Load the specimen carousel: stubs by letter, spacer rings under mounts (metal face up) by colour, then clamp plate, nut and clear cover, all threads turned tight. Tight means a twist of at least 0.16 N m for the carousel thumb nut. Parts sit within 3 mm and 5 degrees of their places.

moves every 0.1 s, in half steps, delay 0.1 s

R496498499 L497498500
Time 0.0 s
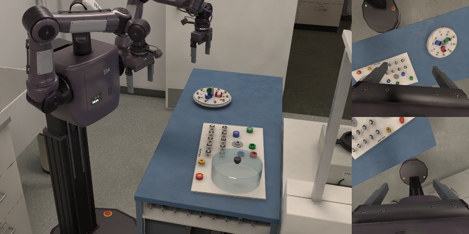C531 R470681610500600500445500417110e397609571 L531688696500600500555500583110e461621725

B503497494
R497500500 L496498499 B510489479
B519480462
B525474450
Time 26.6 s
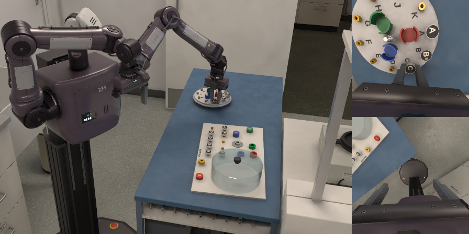C531 R464687577500600500430500429110e385615553 L554759725500600500590500457023e492644702

hold
hold
hold
L496486499
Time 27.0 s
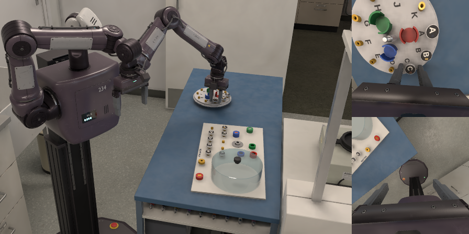C531 R464687577500600500430500429110e384615553 L554759725500600500590500457034e492644702

L497470497
L495462485
L491466463
L487476438499502499500
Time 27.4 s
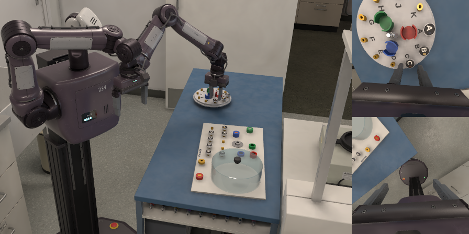C531 R464687577500600500430500429110e384615553 L553752721500600500590500457034e489640700

L487486415e490478485
L484494401500504500500e495482485
L482502397
L484506396500502500500
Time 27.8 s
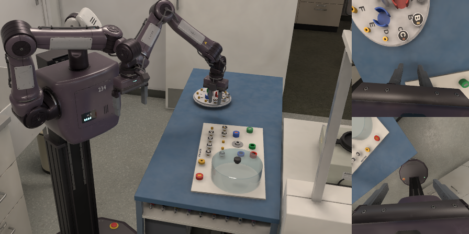C531 R464687577500600500430500429110e384614553 L551751703500600500589500455034e487636698

L482508397499504501500
L481510396
L481512396500502500500
L482514400500504500500
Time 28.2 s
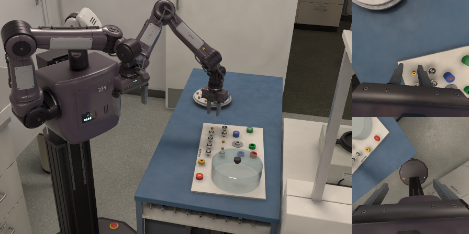C531 R464687577500600500430500429110e385614553 L547754677500600500589500453034e490637697

L484514407
L486512422499502499500
L489512445499502499500e527512490
L492508468
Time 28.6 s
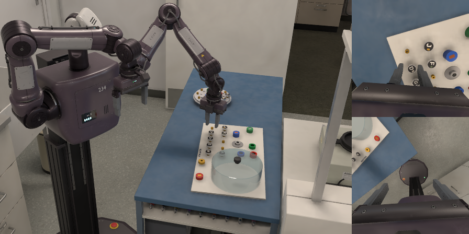C531 R464687577500600500430500429110e385614553 L545757661500600500588500452034e495640696

L494502486
hold
hold
hold
L500506500
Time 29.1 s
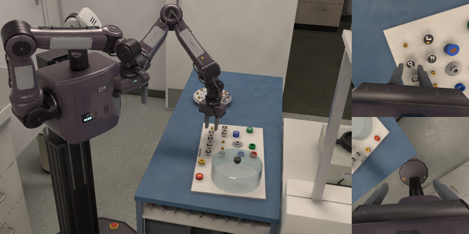C531 R464687577500600500430500429110e385614553 L544758658500600500587500451034e497641695

L500514500
L497518500
L496520501
L496518501
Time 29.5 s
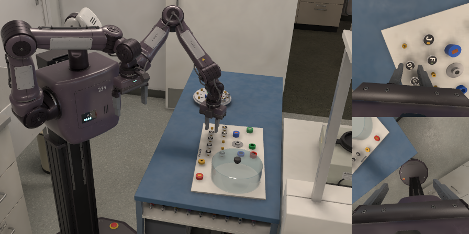C531 R464687577500600500430500429110e385614553 L545760658500600500587500451034e498642695

L497514500
L497508500
hold
L497498500
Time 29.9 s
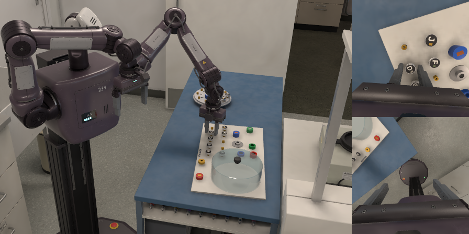C531 R464687577500600500430500429110e385614553 L545764658500600500587500451034e500645695

L497498500500500500466
hold
hold
hold
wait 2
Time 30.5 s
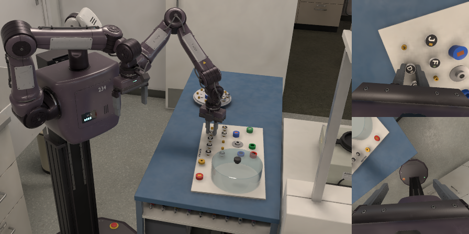C531 R464687577500600500430500429110e385614553 L545764658500600500587500451023e501645695

hold
hold
L497476500
L497456506
L496450527500502500500
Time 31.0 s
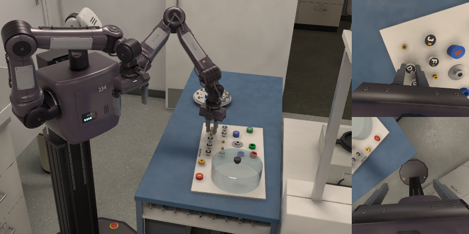C531 R464687577500600500430500429110e385614553 L545760659500600500587500451023e498642696

L494454552500506500500
L494462578500508500500
L495474598500510500500e452486521
L496484608500512500500e458498526
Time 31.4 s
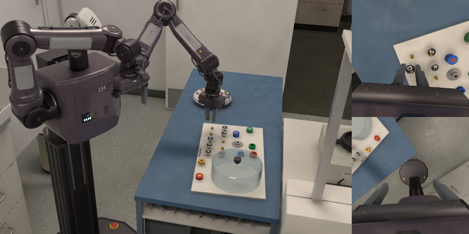C531 R464687577500600500430500429110e385614553 L544752675500600500584500446023e487636698

L495490609500514500500e465506528
L494496608500514500500e474506519
L494500608501512499500e485500507
L494500608503512500500e494498503
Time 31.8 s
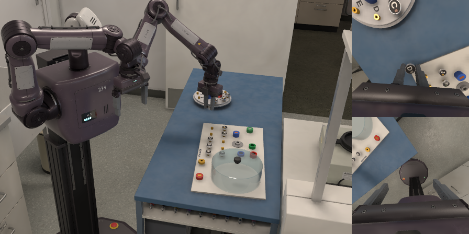C531 R464687578500600500430500429110e385615553 L543751699500600499579500438023e480637703

L494502605503512500500e503502503
L493508599500512500500
L495512592500512500500
L496512571501510499500
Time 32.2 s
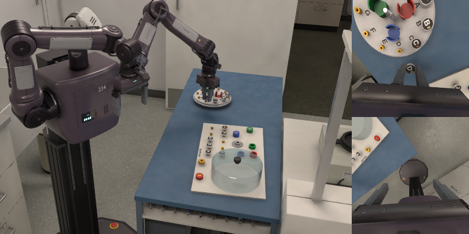C531 R464687577500600500430500429110e385614553 L542753721499600499572500431023e481638704

L495510548501506499500
L496504521
hold
hold
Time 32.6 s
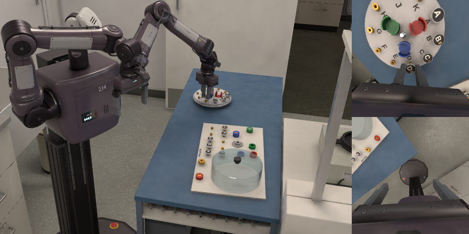C531 R464687577500600500430500429110e385614553 L542755728500600500571500429023e482639704

L497498500
hold
L496500499
L496502496
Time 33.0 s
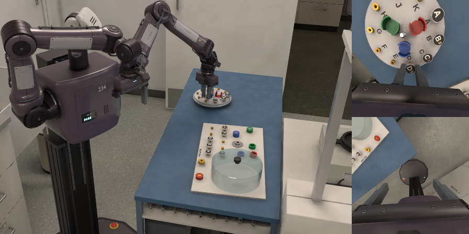C531 R464687577500600500430500429110e385614553 L542755728500600500571500429023e482639704

L496504496
L497508497
L497512500
L497516500
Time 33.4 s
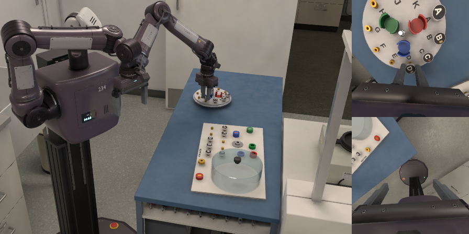C531 R464687577500600500430500429110e385614553 L542756727500600500571500429023e482640705

L497518500
L497522500
L497524500
hold
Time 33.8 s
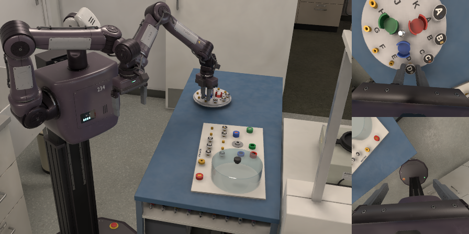C531 R464687577500600500430500429110e385614553 L542758727501600501571500429024e483641705

L494516497499502501500
hold
hold
L493504496
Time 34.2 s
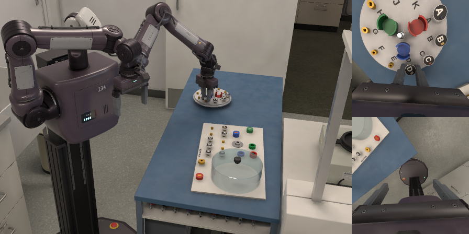C531 R464687577500600500430500429110e385614553 L542758728501600501570500429023e483641705

L493498496
L493492496
L493490496
L496490499
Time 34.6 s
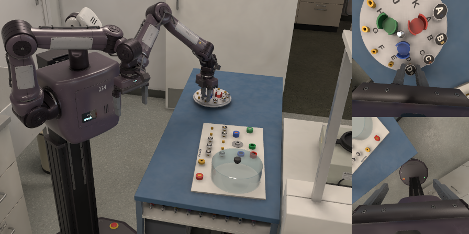C531 R464687577500600500430500429110e385614553 L542758727500600500570500429023e483640705

hold
hold
hold
hold
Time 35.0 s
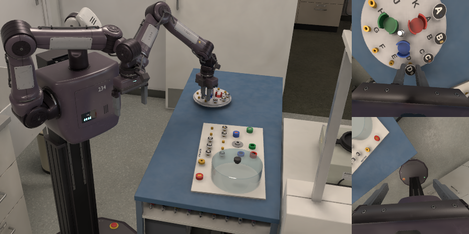C531 R464687577500600500430500429110e385614553 L542757727500600500570500429023e483640705

hold
L497494500507500493500
L499490501515500484500
L500486503519498480500
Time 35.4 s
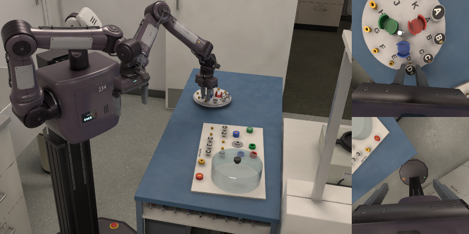C531 R464687577500600500430500429110e385614553 L542756727505600505570500429023e480639705

L499486504522498477500
L499488504521500478500
L500490503517500483500
L501494501510500490500
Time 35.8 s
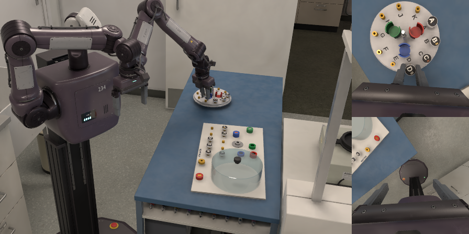C531 R464687577500600500430500429110e385614553 L542754728519596519570500429023e475636704

hold
hold
hold
L496504501
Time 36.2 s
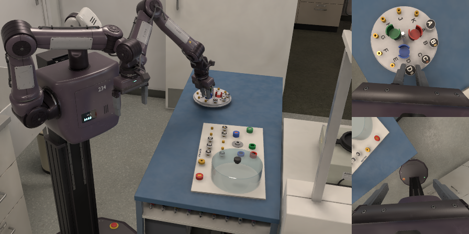C531 R464687577500600500430500429110e385614553 L543754728522595522570500429023e473635704

L496510501
L497514500
L499514499
L497512500
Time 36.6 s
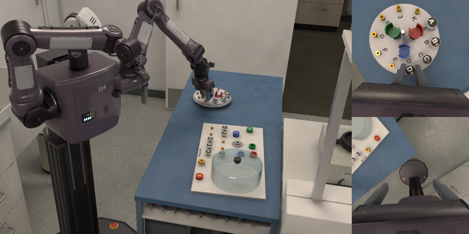C531 R464687577500600500430500429110e385614553 L543757728522595522570500429023e474636705

L497510500
L497508500
L497506500
hold
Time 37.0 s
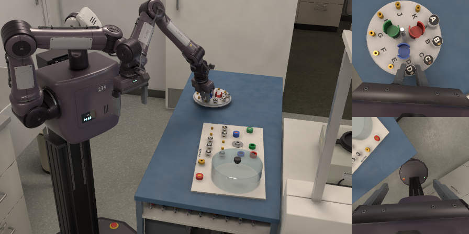C531 R464687577500600500430500429110e385614553 L543759728522595522570500429023e476637705

hold
L497498500
hold
L497498500500500500511
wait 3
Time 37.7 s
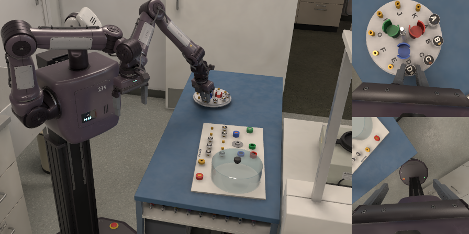C531 R464687577500600500430500429110e385614553 L543760728521595522570500429023e476638705

hold
hold
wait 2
L497476500
L497456497
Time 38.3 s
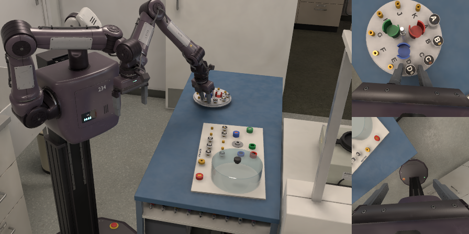C531 R464687577500600500430500429110e385614553 L543759728521595522570500429034e475637705

L496454490499500501500
L495462482497500503500
L496474460496500504500
L496486432494500506500
